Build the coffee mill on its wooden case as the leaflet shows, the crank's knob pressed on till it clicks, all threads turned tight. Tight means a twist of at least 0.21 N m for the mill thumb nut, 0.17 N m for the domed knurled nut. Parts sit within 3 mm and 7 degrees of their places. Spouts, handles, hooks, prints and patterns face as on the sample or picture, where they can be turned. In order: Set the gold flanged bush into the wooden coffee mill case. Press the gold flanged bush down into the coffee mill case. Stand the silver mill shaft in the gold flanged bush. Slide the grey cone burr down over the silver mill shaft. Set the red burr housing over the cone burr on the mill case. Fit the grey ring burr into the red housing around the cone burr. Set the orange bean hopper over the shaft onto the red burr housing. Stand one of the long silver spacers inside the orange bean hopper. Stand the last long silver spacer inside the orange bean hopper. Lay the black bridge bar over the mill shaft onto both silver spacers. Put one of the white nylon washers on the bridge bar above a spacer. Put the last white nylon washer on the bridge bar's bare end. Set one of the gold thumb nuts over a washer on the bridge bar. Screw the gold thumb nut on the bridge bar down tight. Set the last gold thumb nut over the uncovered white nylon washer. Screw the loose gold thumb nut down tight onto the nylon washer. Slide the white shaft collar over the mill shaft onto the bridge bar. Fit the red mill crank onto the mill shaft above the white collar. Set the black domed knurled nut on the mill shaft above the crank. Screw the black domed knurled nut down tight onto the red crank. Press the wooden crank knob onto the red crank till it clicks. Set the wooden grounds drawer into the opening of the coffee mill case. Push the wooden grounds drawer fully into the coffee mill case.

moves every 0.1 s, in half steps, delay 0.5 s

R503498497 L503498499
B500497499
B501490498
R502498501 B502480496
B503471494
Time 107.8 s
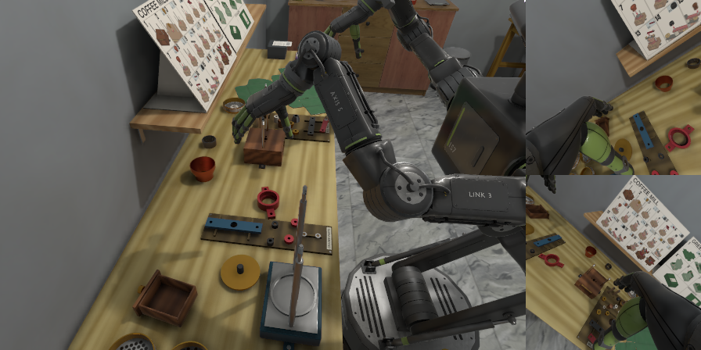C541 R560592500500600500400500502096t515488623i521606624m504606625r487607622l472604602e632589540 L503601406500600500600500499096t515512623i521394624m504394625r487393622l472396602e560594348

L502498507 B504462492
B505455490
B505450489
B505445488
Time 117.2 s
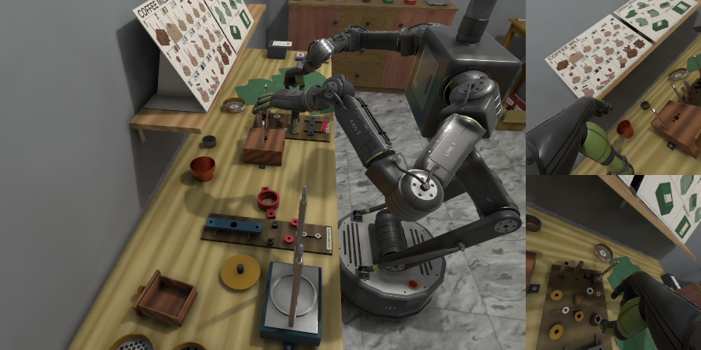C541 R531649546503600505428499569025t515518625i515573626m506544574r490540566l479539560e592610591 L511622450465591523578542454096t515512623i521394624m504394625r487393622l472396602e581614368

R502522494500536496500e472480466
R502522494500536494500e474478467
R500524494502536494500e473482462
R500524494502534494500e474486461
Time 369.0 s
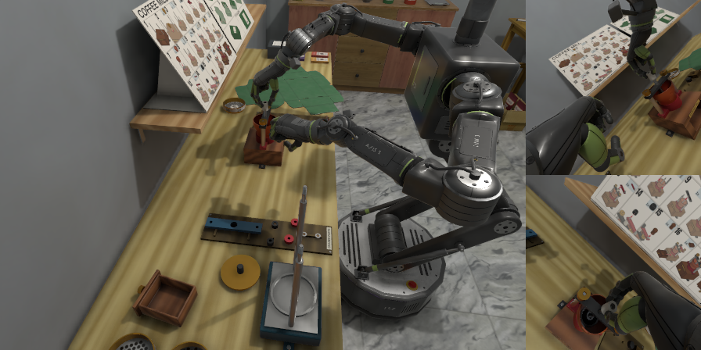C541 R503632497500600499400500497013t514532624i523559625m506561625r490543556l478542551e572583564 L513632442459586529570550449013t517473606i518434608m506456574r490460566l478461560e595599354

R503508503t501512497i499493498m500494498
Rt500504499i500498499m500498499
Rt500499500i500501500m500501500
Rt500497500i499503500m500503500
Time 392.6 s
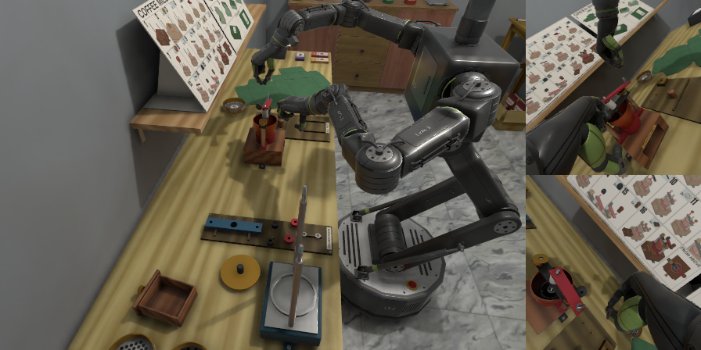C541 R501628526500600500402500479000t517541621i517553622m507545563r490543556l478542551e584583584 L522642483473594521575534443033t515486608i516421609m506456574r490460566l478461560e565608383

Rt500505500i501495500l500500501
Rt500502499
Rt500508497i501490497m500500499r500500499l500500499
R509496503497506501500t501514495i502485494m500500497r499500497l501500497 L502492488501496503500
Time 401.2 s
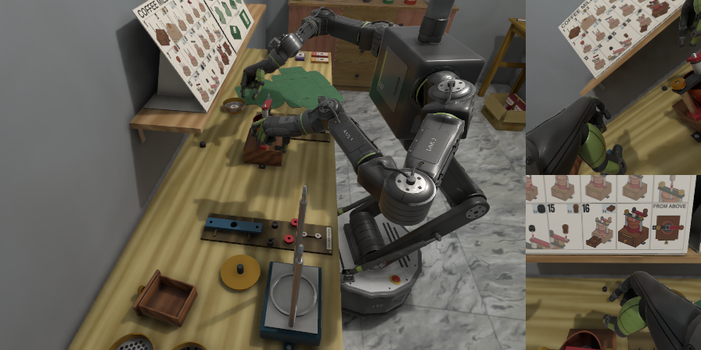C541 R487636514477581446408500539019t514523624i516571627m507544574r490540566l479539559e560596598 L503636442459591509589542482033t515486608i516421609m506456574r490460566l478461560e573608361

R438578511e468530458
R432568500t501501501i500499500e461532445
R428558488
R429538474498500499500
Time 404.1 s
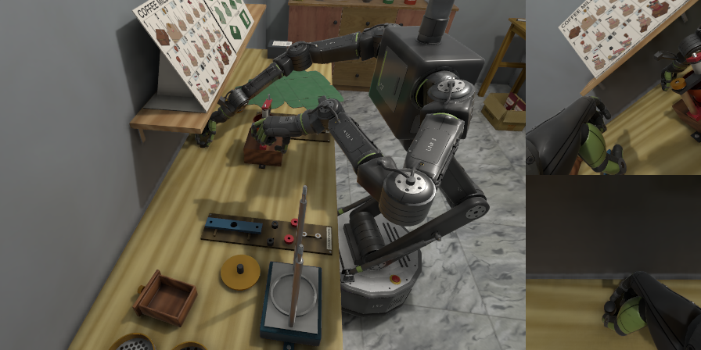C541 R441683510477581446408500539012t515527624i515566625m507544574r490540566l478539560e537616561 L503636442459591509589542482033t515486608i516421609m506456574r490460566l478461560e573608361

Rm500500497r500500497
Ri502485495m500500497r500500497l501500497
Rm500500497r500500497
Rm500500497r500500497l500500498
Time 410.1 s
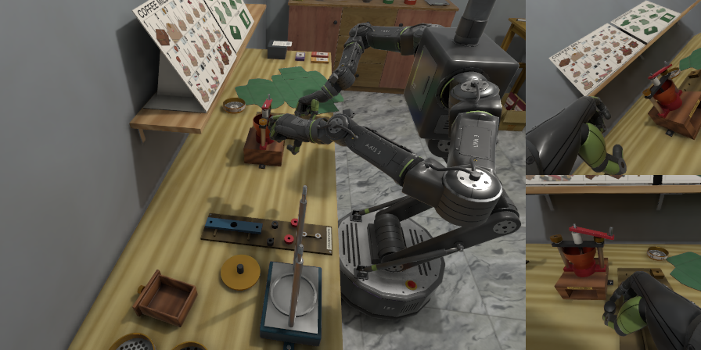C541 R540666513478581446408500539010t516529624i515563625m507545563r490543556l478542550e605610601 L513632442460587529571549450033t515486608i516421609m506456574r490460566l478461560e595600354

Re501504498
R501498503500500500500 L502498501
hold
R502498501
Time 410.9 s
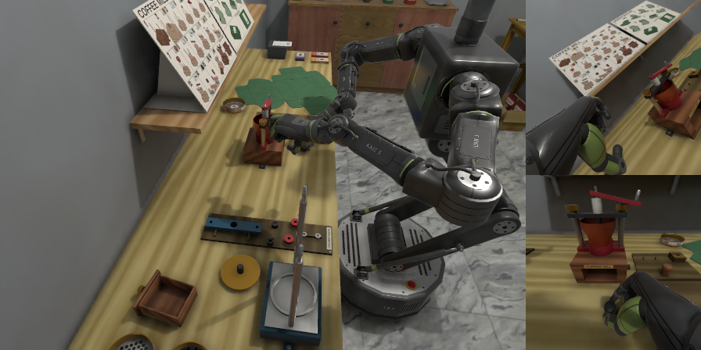C541 R542681500477581446408500539010t516529624i515563625m507545563r490543556l478542550e596625589 L513632442460587529571550450033t515486608i516421609m506456574r490460566l478461560e595600354

R501506503
R501506503
Rt501515495
R502500501
hold
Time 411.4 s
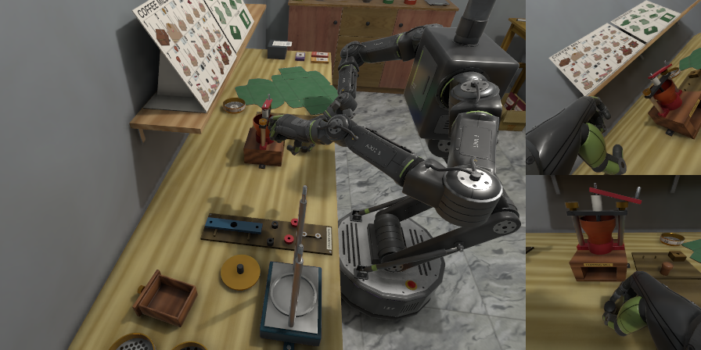C541 R543683500477581446408501539010t516529624i515563625m507545563r490543556l478542550e596625589 L513632441460587529571549450033t515486608i516421609m506456574r490460566l478461560e595600354

hold
hold
hold
hold
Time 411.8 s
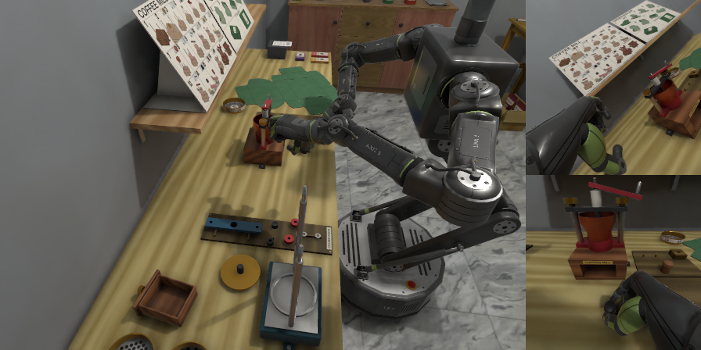C541 R543684501478581446408501539010t516529624i515563625m507545563r490543556l478542550e597626589 L513632441460587529571549450033t515486608i516421609m506456574r490460566l478461560e595600354

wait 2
Rt500508498i501492498
Rt500500501i500499500
Rt500498500i500502500
Rt500496500i500504500
Rt500494500i500507500m500500502r500499502l500499501
Ri500506500m500499507r500496504l501498505
Rm500498508r500499505l500499504
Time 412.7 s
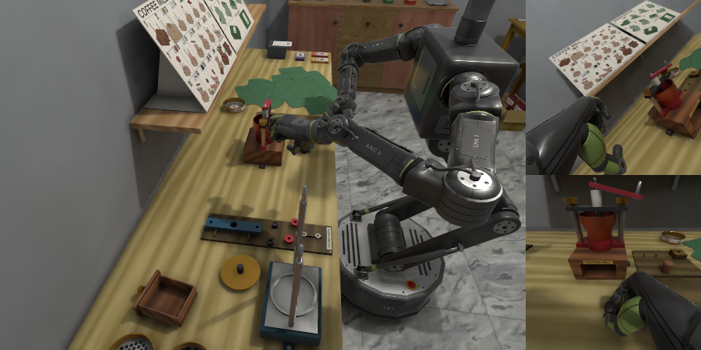C541 R543684500478581446408501539010t515529624i515564625m507545563r490543556l478542550e597626589 L513632441460587529571550450033t515486608i516421609m506456574r490460566l478461560e595600354

Rm499499507r500499503l501498504
R501488503m499500504r500501504l501499504
R501470503m500500503l501499504
R502452501503498499500r500501503
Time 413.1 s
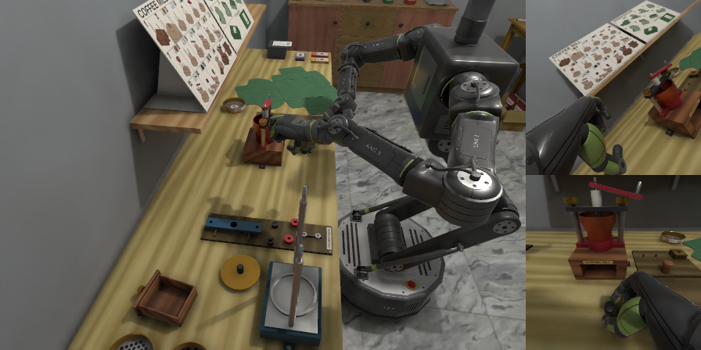C541 R543684500478581446408501539019t515524624i515570625m507545564r490542557l478541551e597626589 L513632441460587529571550450033t515486608i516421609m506456574r490460566l478461560e595600354

R503442499509494499500r500500502e482462504
R501450498516490497500l500500501e472454496
R500472496524486494500r500499501
R498486493528484493500r500499501
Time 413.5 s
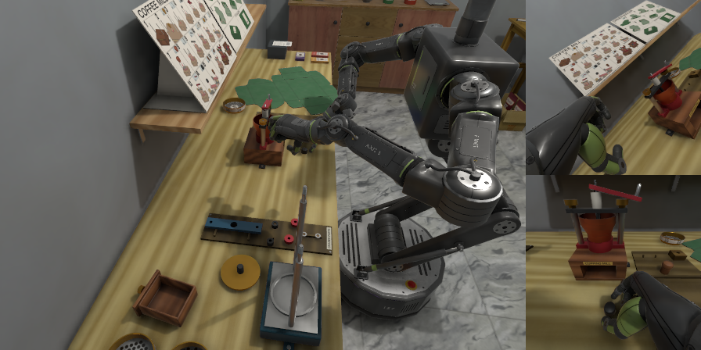C541 R542682501478581446408501539021t515522624i515572625m506543573r490541562l479539557e597626589 L513632442460587529571549450033t515486608i516421609m506456574r490460566l478461560e595600354

R500492494528482493500
R500490496528482493500
R500490496529484491500
R500492496529484491500e465464468
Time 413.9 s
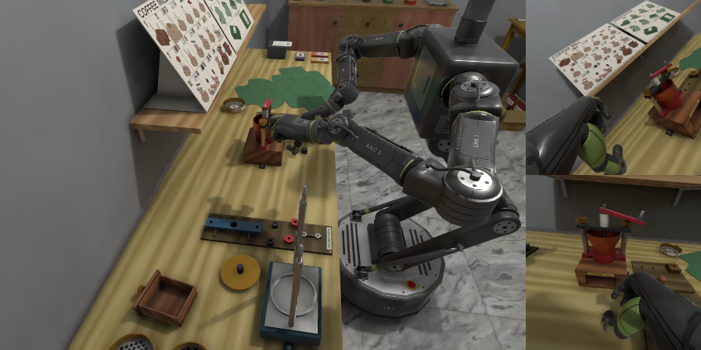C541 R543672501482586453406499534021t515522624i515572625m507543574r490541565l479539559e593618589 L513632442460587529571550450033t515486608i516421609m506456574r490460566l478461560e595600354

R500492496528484493500e468464467
R500492494527484495500
R500496496525486494500
R501508498521488495500
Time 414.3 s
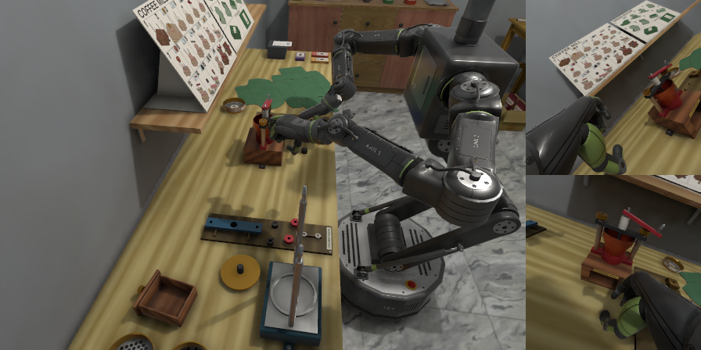C541 R542671500491595471402497521021t515522624i515572625m507543574r490540566l479539560e586612585 L513632442460587529571549450033t515486608i516421609m506456574r490460566l478461560e595600354

R503522499511494498500
R502524501504498500500
R501512503
hold
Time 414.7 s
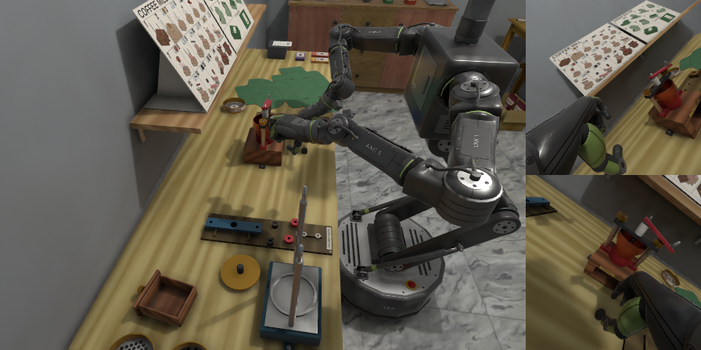C541 R542670500498600492400499509021t515522624i515572625m507543574r490540566l479539560e579604578 L513632441460587529571550450033t515486608i516421609m506456574r490460566l478461560e595600354

hold
R501518503
R502538505e501518496
R502542505
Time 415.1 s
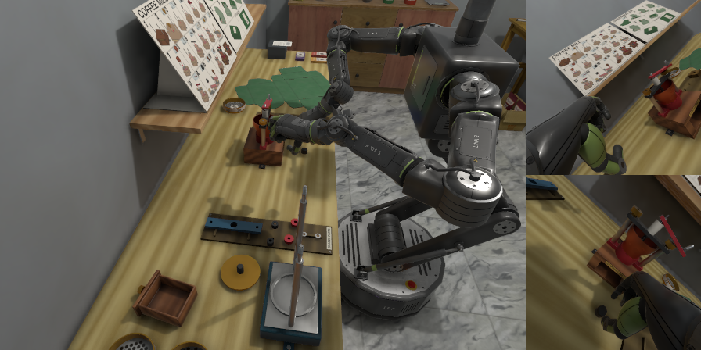C541 R542674500500600500400500505021t515522624i515572625m507543574r490540566l479539560e576605573 L513632441460587529571549450033t515486608i516421609m506456574r490460566l478461560e595600354

R501536503
R502522501
hold
hold
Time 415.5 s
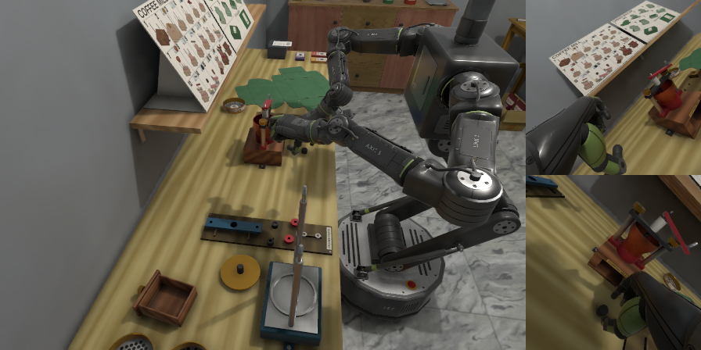C541 R542677500500600500400500505021t515522624i515572625m507543574r490540566l479539560e577606573 L513632441460587529571550450033t515486608i516421609m506456574r490460566l478461560e595600354

Rt500505500i500496500
hold
Rt500505500i500496500
Rt500504500i500496500
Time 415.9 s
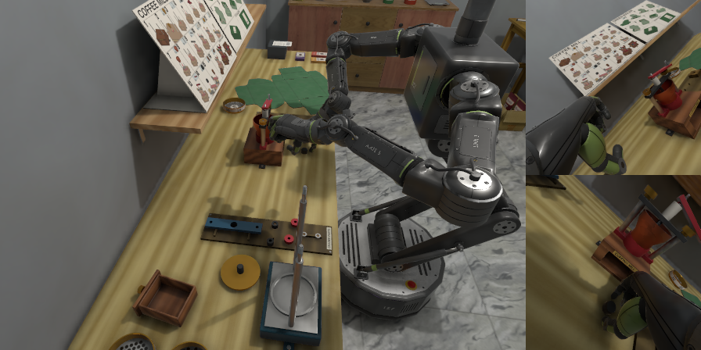C541 R542684500500600500400500504021t515522624i515572625m507543574r490540566l479539560e577610572 L513632441460587529571549450033t515486608i516421609m506456574r490460566l478461560e595600354

Rt500504500i500496500
Rt499504500i500496500
Rt499499500i500496500
Rt500504499i500496499
Rt501510497i501491497m500500497r500500498l500501498
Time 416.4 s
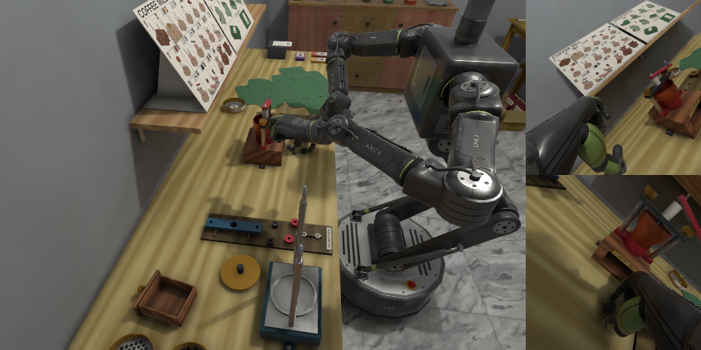C541 R542684500500600500400500504014t516526624i515569625m507543574r490540566l479539560e577610573 L513632441460587529571550450033t515486608i516421609m506456574r490460566l478461560e595600354

Rt502516495i502488496r500500497l501500497
Rt502514496m500500497l501501497
Rt501514496i502488496m500500497r500500497l501501497
Rm500500497r500500497
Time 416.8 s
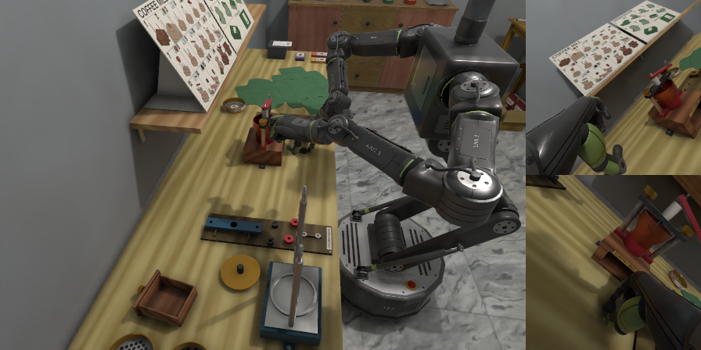C541 R542684500500600500400500504011t515528625i515566626m507543574r490540566l479539560e577610573 L513632441460587529571550450033t515486608i516421609m506456574r490460566l478461560e595600354

Rm500500497l500500498
Ri502488497m500500497r500500497l500500498
R502494501 L504498506
R502476501m500500497r499501497l500501498 L507500526498500499500
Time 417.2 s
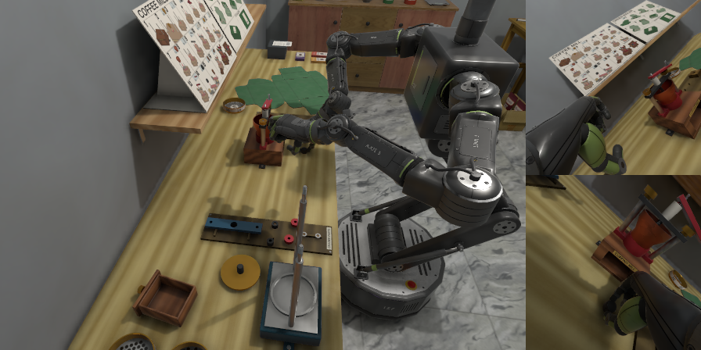C541 R542684501500600500400500504008t516530624i515564625m507543571r490540563l479539557e577610573 L513632441460587529571550450033t515486608i516421609m506456574r490460566l478461560e595600354

R501454503 L511502551497502497500
R499430502e497458509 L517506576495502492500
R502412501t501512497i501487496m500501498r500501499l500501499e495442509 L522508596493502491500e426516550
R502400501e500438511 L523506605493502491500e417512563
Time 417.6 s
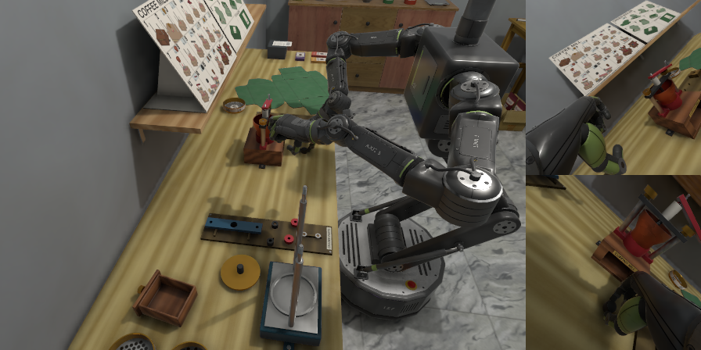C541 R542684500500600500400500504008t515530624i516564625m507543567r491540560l479540554e577610573 L513632441460587529571550450033t515486608i516421609m506456574r490460566l478461560e595600354

R501394503500498500500e502438511 L523508605493502491500
R495396502500496500500t502513496m500501500r500502499e505438508 L523512600493502491500
R485398499500492500500e507440509 L520514590493502491500
R469404497501486498500 L514522561
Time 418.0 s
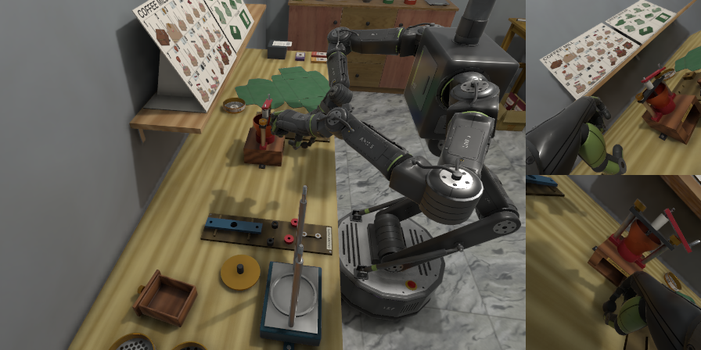C541 R542675500500600500400500505008t515531624i516565625m507543564r490541557l478541552e577605574 L515634452463589527572546448033t515486608i516421609m506456574r490460566l478461560e587603359

R450410496501480498500 L509530529
R434426495500472500500 L505522508
R422442492499468502500 L502504501500502500500
R415458494500466500500 L503498499
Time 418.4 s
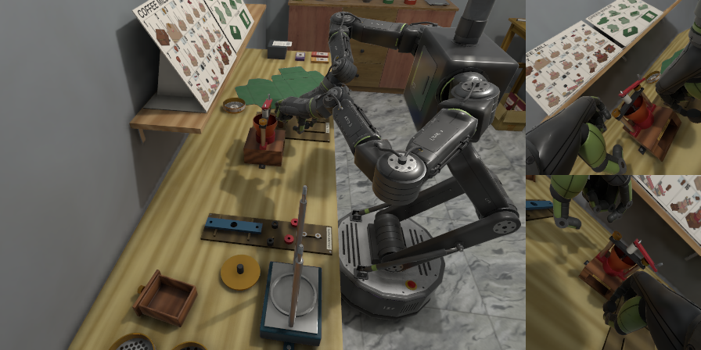C541 R541652501500600500400500503009t515531624i515564625m507544563r490542556l478542551e577591576 L520637474470593523574538445033t515486608i516421609m506456574r490460566l478461560e570606375

R414468496500464500500e487500478
R417474495499464502500e484502473
R426482494499468502500
R450502496499478502500
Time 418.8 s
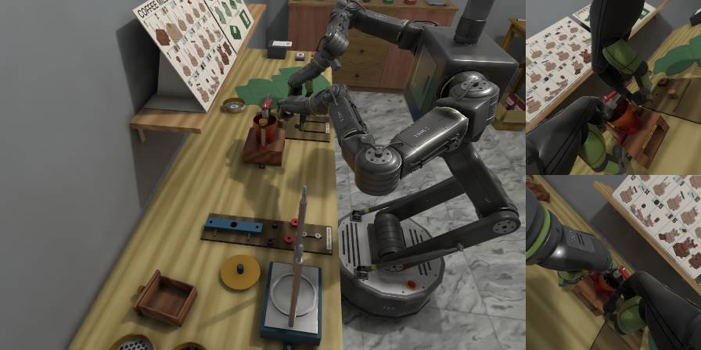C541 R530633500501600500401501488009t516531624i515565625m507545563r490543556l478542551e578582577 L522642483472594521575535444033t515486608i516421609m506456574r490460566l478461560e565609383

R477522500499488502500
R493518502 L502498501
R500506500
Rt500512496
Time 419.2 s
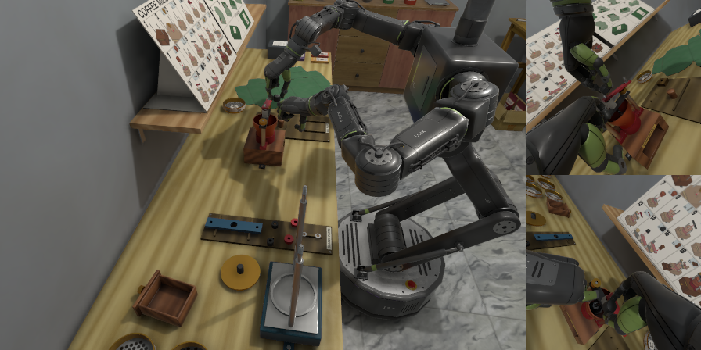C541 R511626498501600500407501463009t516531624i515565625m507545563r490543556l478542551e576581572 L522642483473594521575535443033t515486608i516421609m506456574r490460566l478461560e565609382

hold
R504498501
hold
R503500503
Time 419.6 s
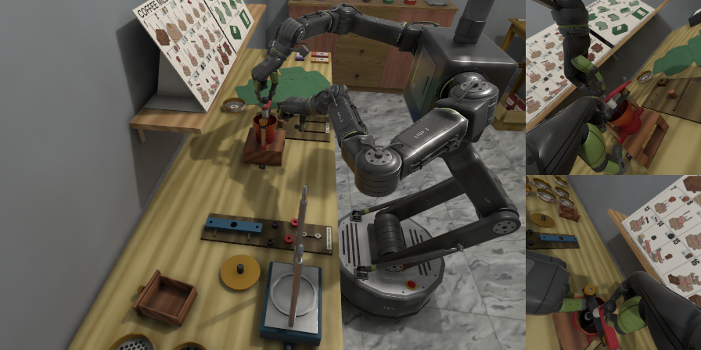C541 R503628497501600500412501453009t516531624i515565625m507545563r490543556l478542551e574585569 L522642483473594521575535443033t515486608i516421609m506456574r490460566l478461560e565609382

R501502503499502502500
R501506503
R503506503499500502500
R503506503
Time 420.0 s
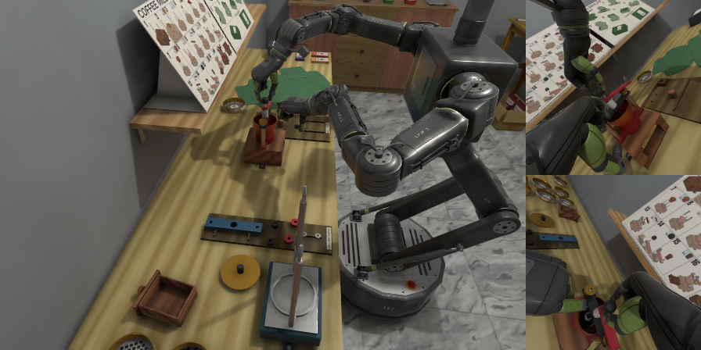C541 R503628497500600500412500453009t516531624i515565625m507545563r490543556l478542551e574585569 L522642482473594521575535443033t515486608i516421609m506456574r490460566l478461560e565609382

R502506501
R502508501
R502508501
R502504501
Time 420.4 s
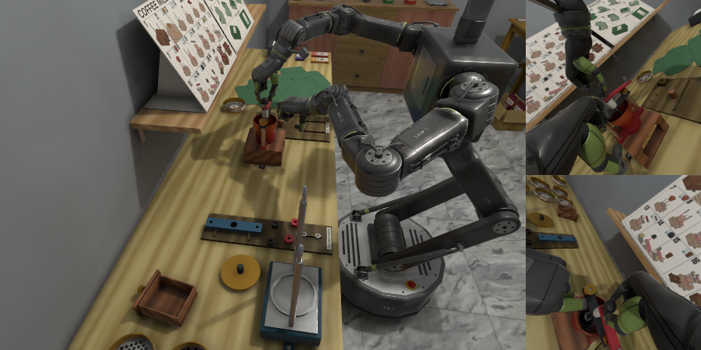C541 R503629498500600500411500453009t516531624i515565625m507545563r490543556l478542551e574585569 L522642482473594521575535443033t515486608i516421609m506456574r490460566l478461560e565609382

hold
hold
Rt500506499i501493499
Rt500499500i500500501
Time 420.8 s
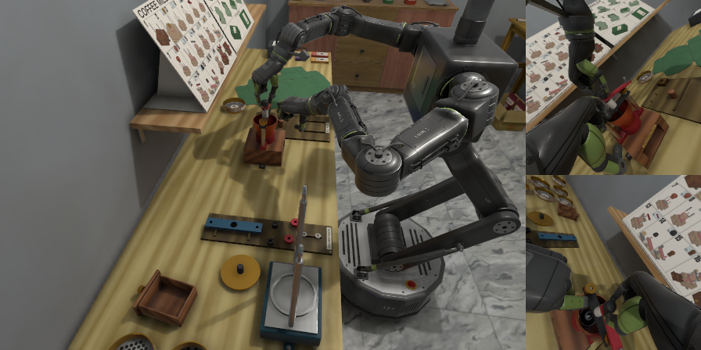C541 R503631498499600500412499453009t516531624i515565625m507545563r490543556l478542551e574587570 L522642482473594521575535443033t515486608i516421609m506456574r490460566l478461560e565609382

Rt500498500i500502500
Rt500496500i500504500
Ri500504499
Rt500497500i500502500m500499502r500499501l500499501
Rt500497500i500501500m500499505r500499502l500500503
Ri500501500m500498507r500498506l500499504
R503498499501500498500m499499507r500499504
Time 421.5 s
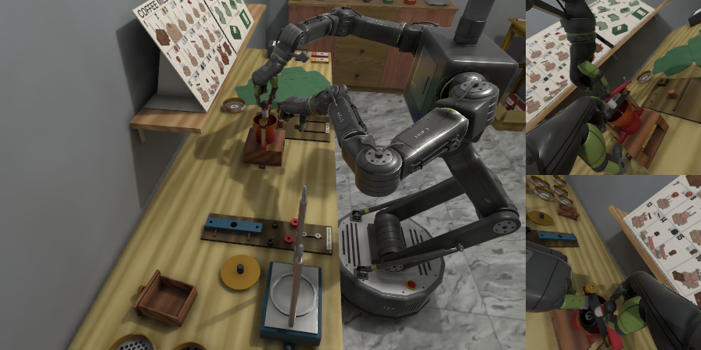C541 R503632498499600499412499453012t515529624i515566626m507545563r490543556l478542551e574587570 L522642482473594521575535443033t515486608i516421609m506456574r490460566l478461560e565609382

R503498499503500492500t500499500i500501500m499500506r500497504l501497504
R498498489503500492500m500500502r500498504l501498503
R490498471m500501502l501499503
R476500466
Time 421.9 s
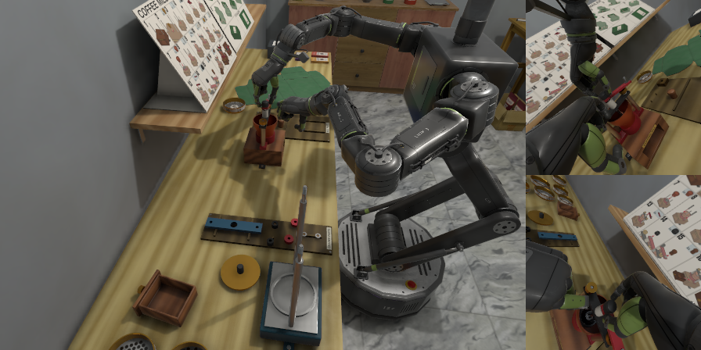C541 R503632498499600500412499453016t515525624i515569625m507544565r490542557l478541552e574587570 L522642483473594521575535443033t515486608i516421609m506456574r490460566l478461560e565609382

R460498477500500500500r500501501
R456498497t499504500r500501501l500500501
R463498520t496509499
R488500538t493508499e503498514
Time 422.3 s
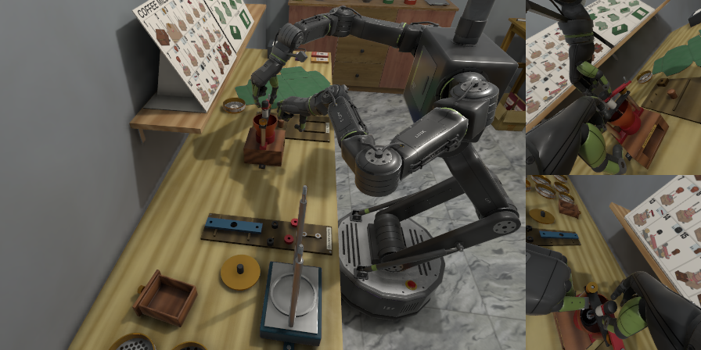C541 R503632497503600501412503453018t515524624i515571625m506543573r490539563l479539557e573587567 L522642483473594521575535443033t515486608i516421609m506456574r490460566l478461560e565609382

R521500546t491503500e516492544
R544500536t490497501
R555500514t493490502
R543500486t499485503
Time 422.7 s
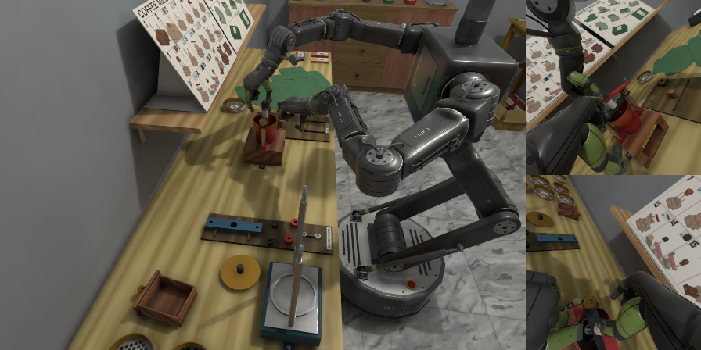C541 R496632491504600501412504453025t521517625i515571625m506544574r490540565l479539559e569588558 L522642482472594521575535443033t515486608i516421609m506456574r490460566l478461560e565609382

R515500465t503487502
R481500465t504492501
R457502478t504496500
R456500499500500500500t504503500
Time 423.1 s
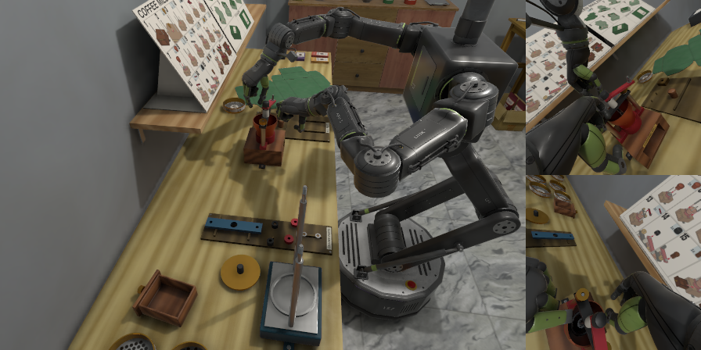C541 R497632498503600501411503454005t512537622i515571625m506544574r490540566l479539560e571586564 L521642482473594521575534443033t515486608i516421609m506456574r490460566l478461560e565609382

R465500519t502514500
R487498536t497523499
R513498541t493529499
R531498533t489531497
